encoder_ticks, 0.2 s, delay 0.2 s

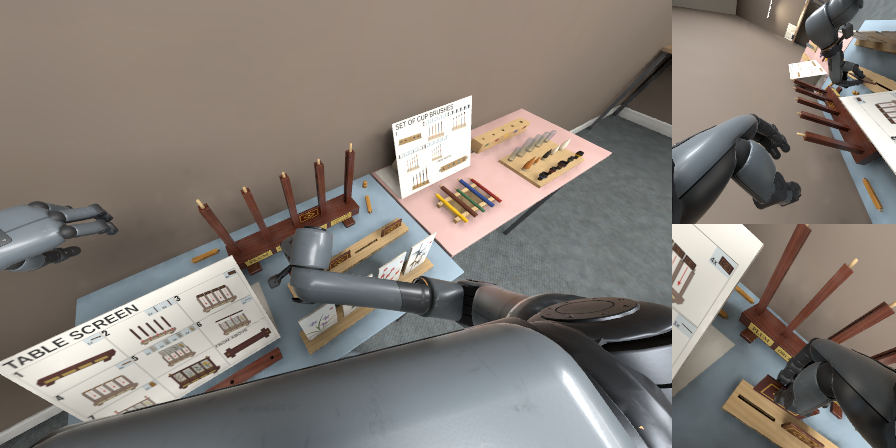R joints 19 25 -63 123 5 -87 51, 396 32 152, -11 -4 -99, 92 38 -12, 0, tips 16 39 123, 24 54 125, 6 55 124, -13 42 57. L joints -49 61 50 128 -70 49 106, 398 353 399, 56 10 -82, -49 84 -23, 44, tips 16 -16 123, 26 -77 125, 6 -77 125, -13 -41 67. Torso joints 758. Base. Head -12 55. Camera 121 -15 722, 56 -12 -82, -21 -98 0
2259,2336,1334,3445,2103,1059,2633,0,16,39,123,24,54,125,6,55,124,-13,42,57,1490,2738,2618,3509,1257,2605,3260,44,16,-16,123,26,-77,125,6,-77,125,-13,-41,67,758,0,0,2048,1912,2674

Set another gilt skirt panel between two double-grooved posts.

2270,2330,1344,3463,2116,1029,2629,0,22,73,106,22,34,116,6,41,116,-13,42,57,1490,2738,2619,3510,1257,2606,3260,45,16,-17,123,27,-77,125,6,-77,125,-13,-40,67,757,0,0,2048,1912,2674
